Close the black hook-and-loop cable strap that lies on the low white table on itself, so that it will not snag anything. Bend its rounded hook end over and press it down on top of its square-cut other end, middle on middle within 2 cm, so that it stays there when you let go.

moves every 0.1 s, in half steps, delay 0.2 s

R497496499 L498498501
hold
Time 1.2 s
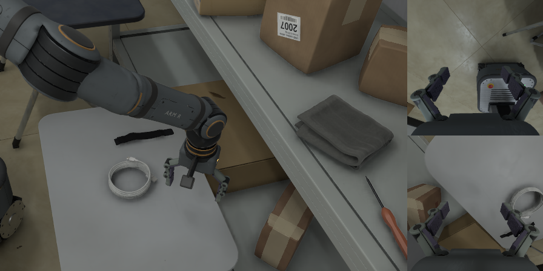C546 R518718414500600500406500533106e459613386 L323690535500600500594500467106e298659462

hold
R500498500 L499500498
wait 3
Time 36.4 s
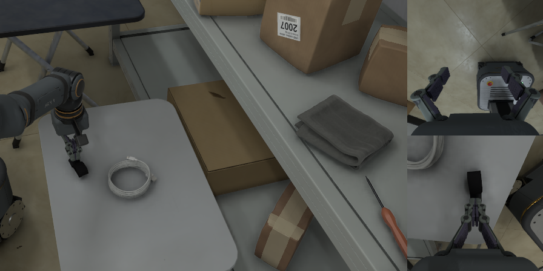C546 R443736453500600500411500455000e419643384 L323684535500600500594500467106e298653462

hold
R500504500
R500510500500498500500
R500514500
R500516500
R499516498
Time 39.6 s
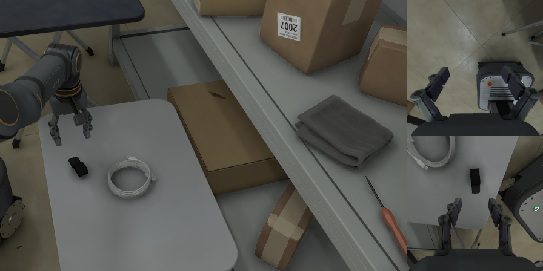C546 R443719453500600500411500455060e429635378 L323684535500600500594500467106e298653462

hold
hold
hold
hold
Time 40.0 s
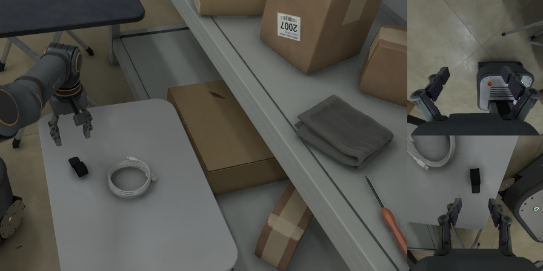C546 R443719453500600500411500455060e429635378 L323684535500600500594500467106e298653462

hold
hold
hold
hold
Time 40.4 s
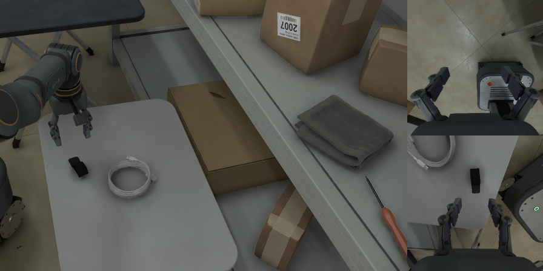C546 R443719453500600500411500455060e429635378 L323684535500600500594500467106e298653462

done
